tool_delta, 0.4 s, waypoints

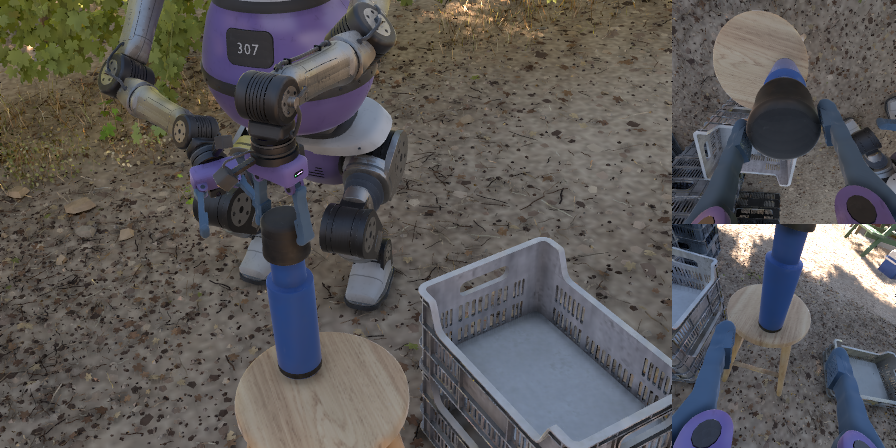R -234 773 1123, 39 42 -82, -90 0 -43, 100. L -125 665 948, 0 100 -1, -76 0 66, 72. Camera 1414, -4 58 82, 100 7 0

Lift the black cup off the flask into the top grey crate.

R500500500500500500501 L500501467500500500491
